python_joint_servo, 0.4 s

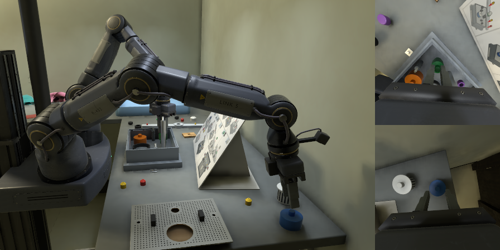R joints 21 53 3 43 -20 64 -7, 663 -452 80, 24 -4 -97, -17 -99 0, 40. L joints -6 29 20 113 -35 54 89, 391 96 81, 0 0 -100, 64 -76 0, 14. Torso joints 494. Base. Camera 309 -995 451, 16 94 -30, 99 -17 1
right.servo_j([0.360, 0.927, 0.048, 0.749, -0.345, 1.117, -0.115])
right.gripper.move(0.040)
left.servo_j([-0.104, 0.507, 0.349, 1.972, -0.616, 0.946, 1.557])
left.gripper.move(0.014)
torso.move(0.494)
base.move(0.000, 0.000, 0.000)

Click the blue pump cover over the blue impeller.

right.servo_j([0.365, 0.959, 0.045, 0.738, -0.345, 1.095, -0.115])
left.servo_j([-0.100, 0.512, 0.345, 1.976, -0.620, 0.932, 1.556])
left.gripper.move(0.000)
